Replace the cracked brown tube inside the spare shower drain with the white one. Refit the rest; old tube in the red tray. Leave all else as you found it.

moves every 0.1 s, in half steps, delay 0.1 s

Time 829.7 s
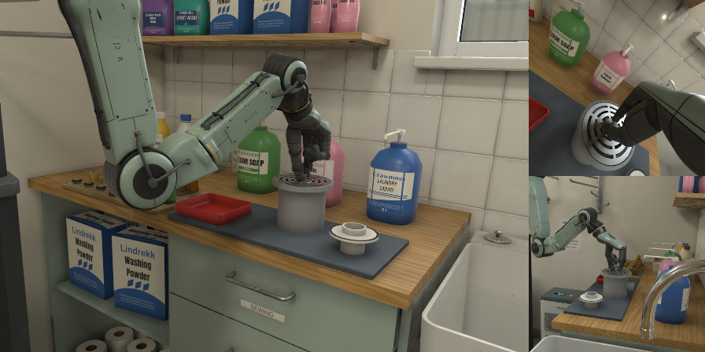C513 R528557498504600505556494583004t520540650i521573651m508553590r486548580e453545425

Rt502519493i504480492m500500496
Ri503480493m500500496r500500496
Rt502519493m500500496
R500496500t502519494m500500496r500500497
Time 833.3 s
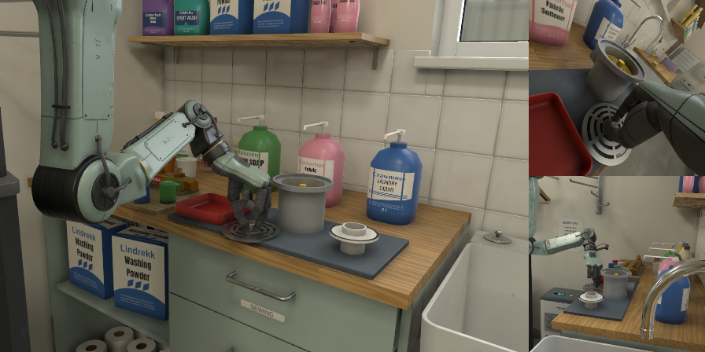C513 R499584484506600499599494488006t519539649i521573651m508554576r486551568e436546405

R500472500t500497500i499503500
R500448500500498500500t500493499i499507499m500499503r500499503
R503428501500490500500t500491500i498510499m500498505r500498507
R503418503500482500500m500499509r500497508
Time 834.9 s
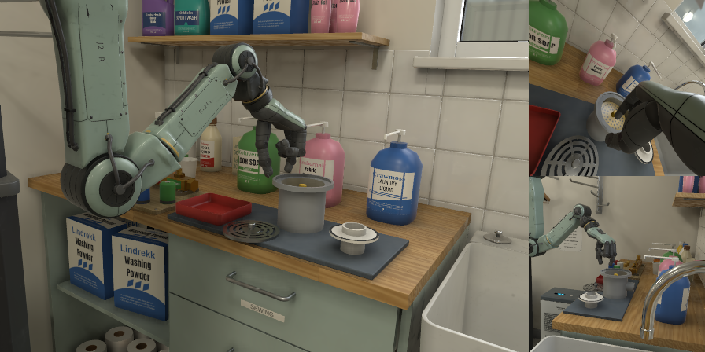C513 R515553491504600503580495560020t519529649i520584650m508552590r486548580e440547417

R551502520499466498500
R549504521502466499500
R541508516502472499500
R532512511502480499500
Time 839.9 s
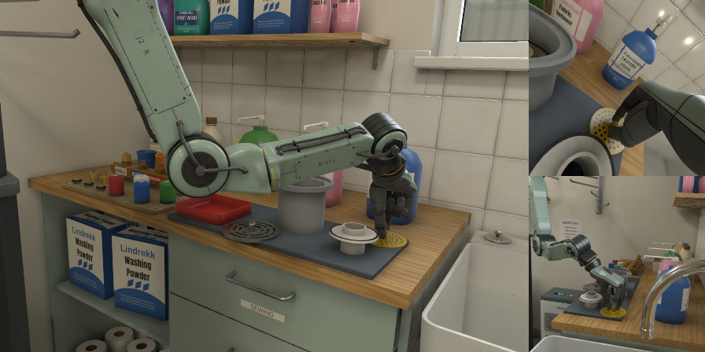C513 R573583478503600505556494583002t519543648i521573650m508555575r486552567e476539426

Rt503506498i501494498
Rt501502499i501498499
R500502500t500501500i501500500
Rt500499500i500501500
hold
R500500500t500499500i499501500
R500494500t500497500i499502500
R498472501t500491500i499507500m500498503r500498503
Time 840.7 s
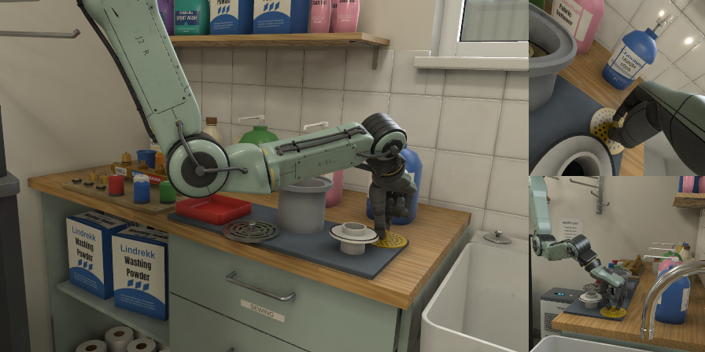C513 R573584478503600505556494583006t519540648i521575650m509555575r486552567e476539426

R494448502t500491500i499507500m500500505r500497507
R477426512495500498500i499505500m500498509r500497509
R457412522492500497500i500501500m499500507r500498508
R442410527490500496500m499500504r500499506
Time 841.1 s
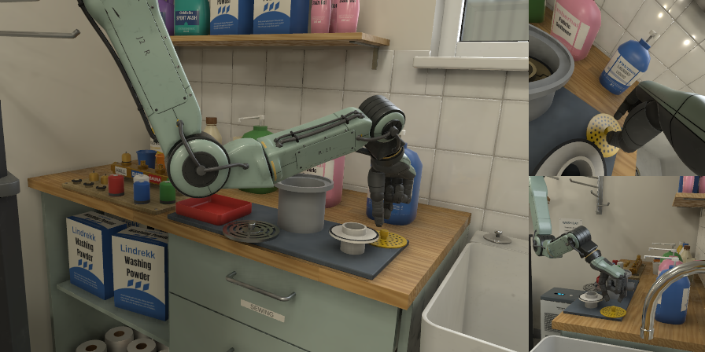C513 R571573479504600504556495583017t519532649i520582650m509553580r486549573e476540426

R435414530489500494500m500500503
R423430533489500494500m500500503
R409452536488500496500
R401480537488500496500m500500503
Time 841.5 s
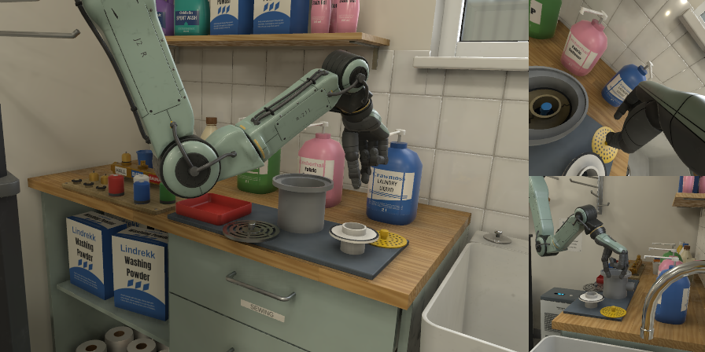C513 R559556484509600497556497583018t519531648i520582650m508553585r486548579e470541430

R400504536490500496500
R417512529490500497500m500500502
R444508520493498499500
R472504511m500500501
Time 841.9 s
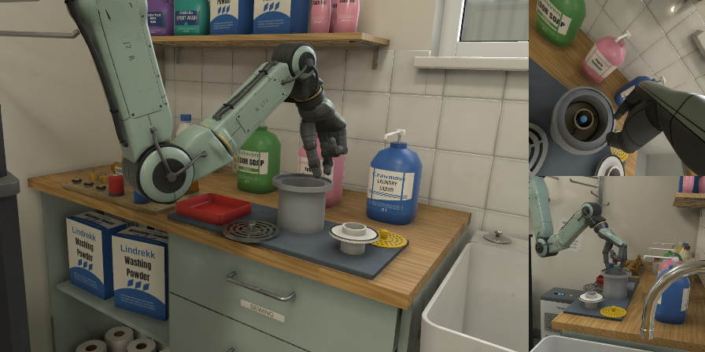C513 R537554492513598488556503582017t519531648i520582650m508552588r486548579e459544430

hold
hold
hold
Rt510507501
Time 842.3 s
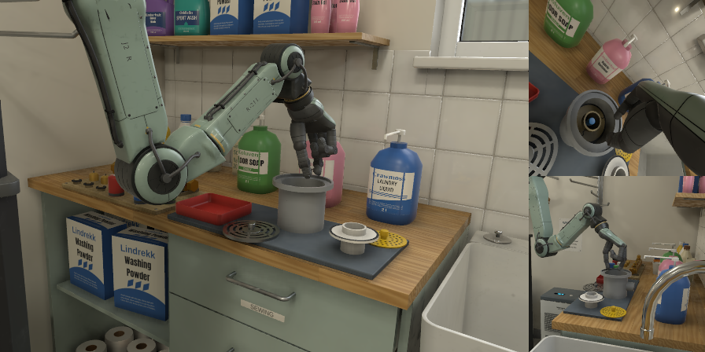C513 R533554493514598486556504583017t519531648i520582650m508552589r486548579e457544429

Rt517511501
Rt516510500
Rt514505499
Rt512501499
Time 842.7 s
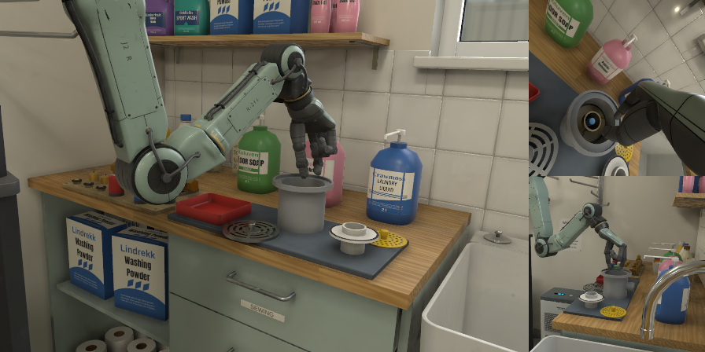C513 R533554493513598487556504583009t533539650i520582650m508552589r486548579e457544429

Rt511500499
Rt510500499
Rt510500498
Rt510500498
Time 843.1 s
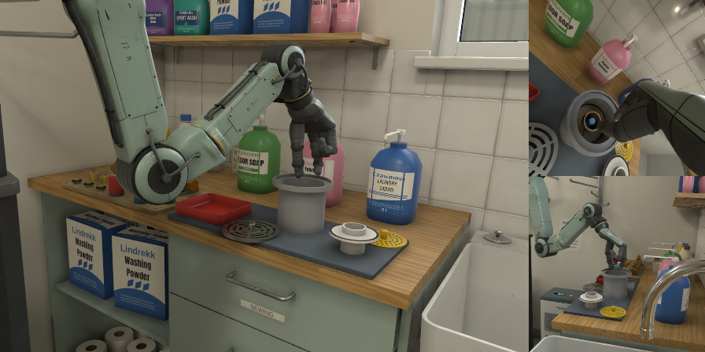C513 R533554493513598487556504583008t547541648i520582650m508552589r486548579e457544429

Rt510500498
Rt509500498
Rt509501497
Rt509501497
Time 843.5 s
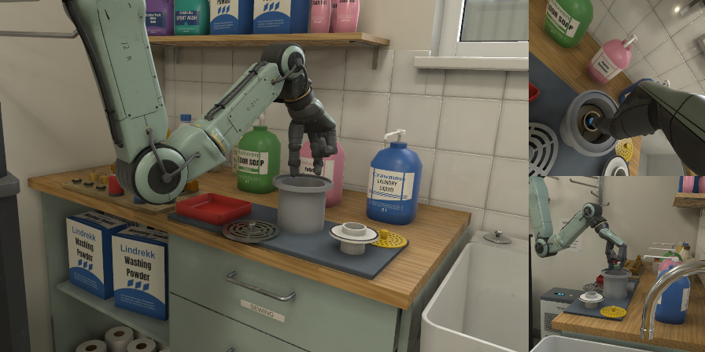C513 R533554493513598487556504583008t560540646i520582650m508552589r486548579e457544429

Rt509501497
Rt509501497
Rt507501497
hold
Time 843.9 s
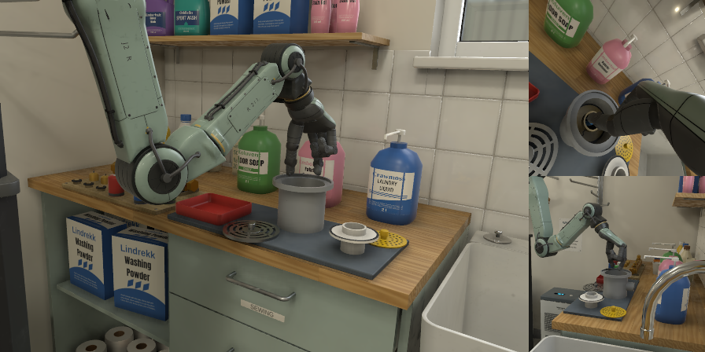C513 R533554493513598487556504583007t569541642i520582650m508552589r486548579e457544429

hold
hold
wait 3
R499522498
R497542499
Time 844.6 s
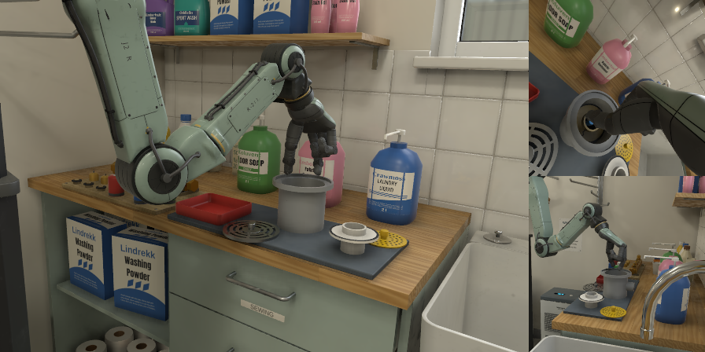C513 R533554493513598487556504583006t575542640i520582650m508552589r486548579e457544429

R497552499
R500552500
R500544500
R500532500
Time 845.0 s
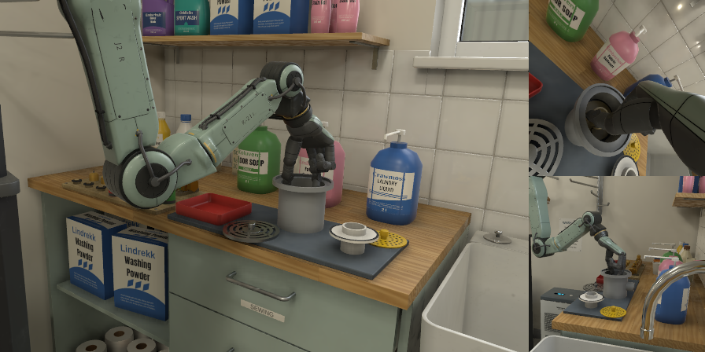C513 R533565493513598486556504583006t575542640i520582650m508552589r486548579e452545426

R500518500
hold
hold
Rt494506501
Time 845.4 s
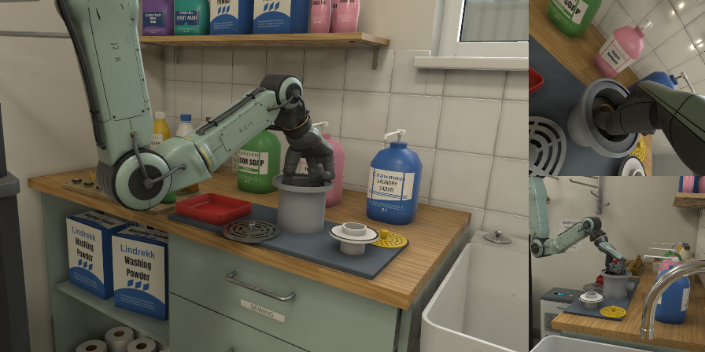C513 R533569493513598487556504583006t575542640i520582650m508552589r486548579e451546425

Rt494507501
Rt494507501
Rt494508500
Rt493507500
Rt494506500
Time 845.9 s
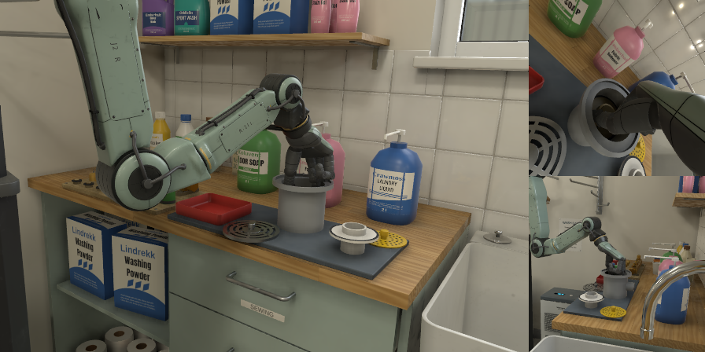C513 R533569493513598487556504583003t571547641i520584650m508552589r486548579e451546425

hold
Rt497504500
hold
hold
R499488498
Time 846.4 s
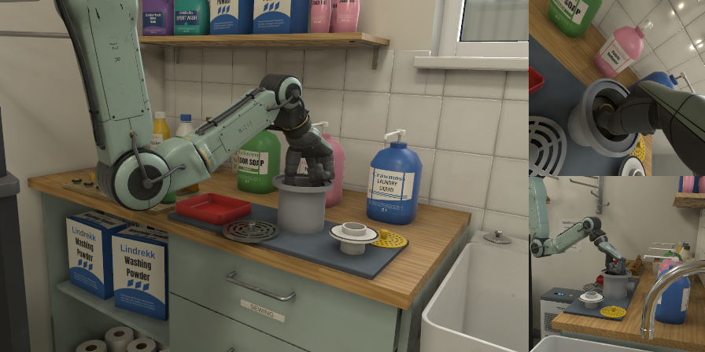C513 R533569493513598487556504583003t570547641i520585651m508552589r486548579e450546424

R497470497
R497440499
R497416499
R493404503
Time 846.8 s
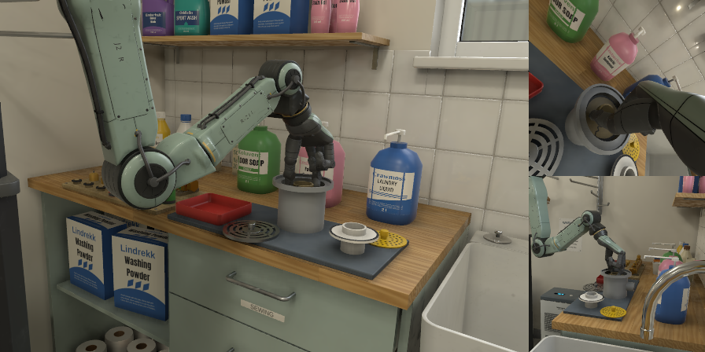C513 R532562493514598487556504583003t570547641i519585651m508552589r486548579e452545426

R481408507
R452434515
R423462522
R403484528
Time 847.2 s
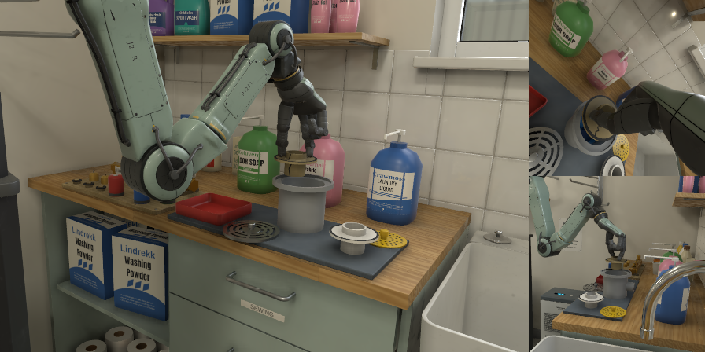C513 R525543495514598487556503583003t570547641i519585651m508552589r486548579e458544432

R398496530
R400510529
R402522530
R412542527
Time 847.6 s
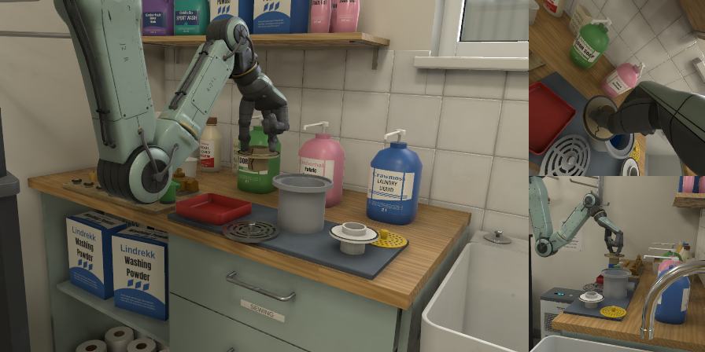C513 R503543501514598486556503583003t570547641i519585651m508552589r486548579e450545430

R419560524
R425572522
R432578519
R448582514
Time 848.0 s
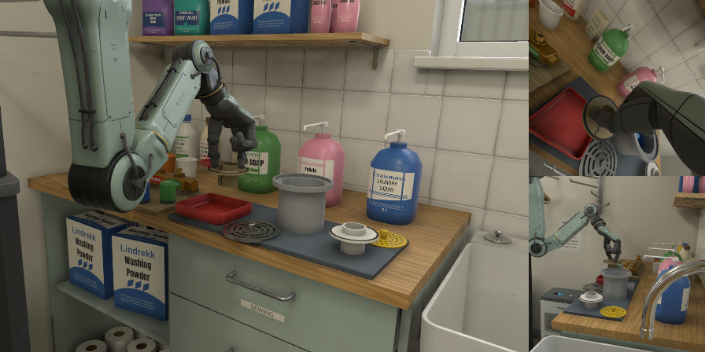C513 R485557506514598486556504583003t570547641i519585651m508552589r486548579e442546421

R465580510
R484564504
R496544501
R502522499
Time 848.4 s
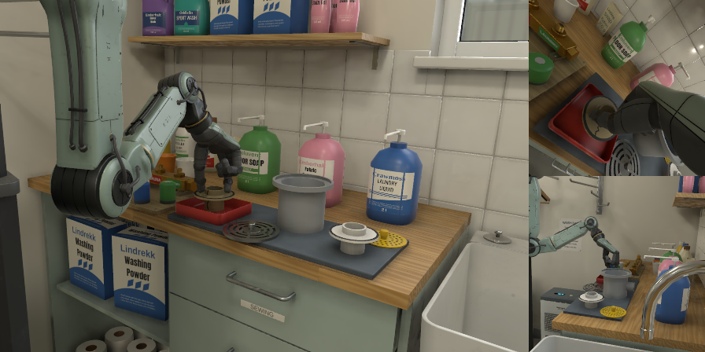C513 R478572508514598486556504583003t570547641i519585651m508552589r486548579e439547412

hold
R500500500
hold
Rt504497499i500500501
Ri500500501
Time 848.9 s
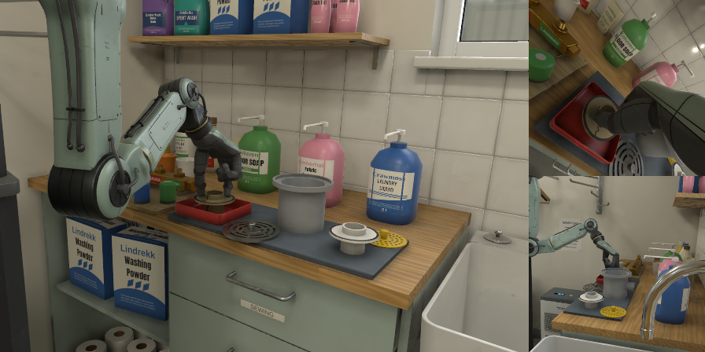C513 R479574508513598486556504583003t570547641i519585651m508552589r486548579e438546410

Ri500499500
Rt504497498i500500499
Rt504497498
Rt505496499
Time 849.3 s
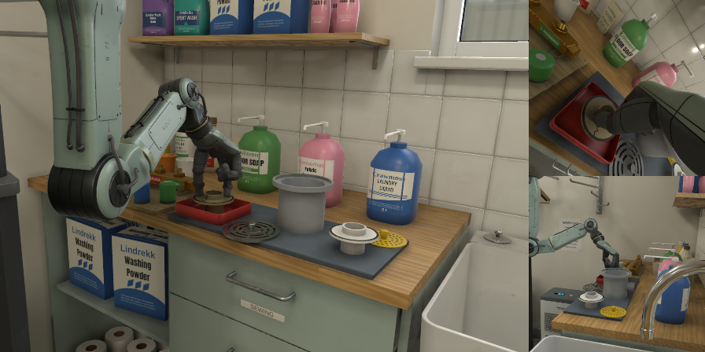C513 R479574508513598487556504583006t574544640i520585651m508552589r486548579e438546410

Rt504496499
hold
hold
Rt498500501
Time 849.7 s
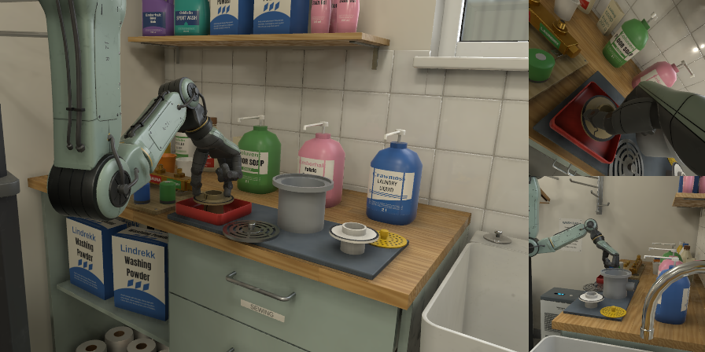C513 R479574508513598486556504583010t580540638i520585650m508552589r486548579e438546410

Rt497501501
Rt497501501
Rt498500501
R500496500t497500501
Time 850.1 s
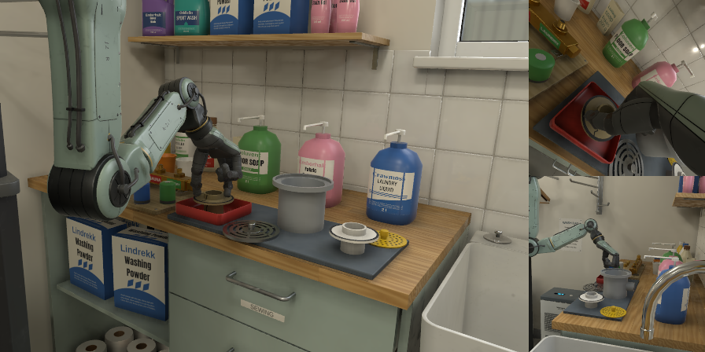C513 R479574508513598486556504583010t577540639i520585650m508552589r486548579e438546410

R504476499
R512452497
R537438490
R564434481
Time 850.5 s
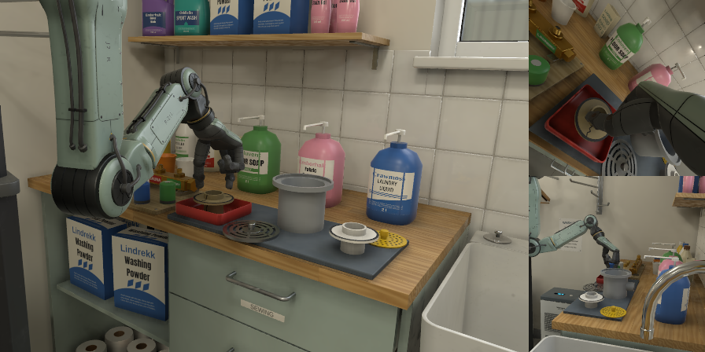C513 R480569508513598487556504583010t574540640i520585650m508552589r486548579e439547412

R579440473
R587448465
R590464455
R591482447
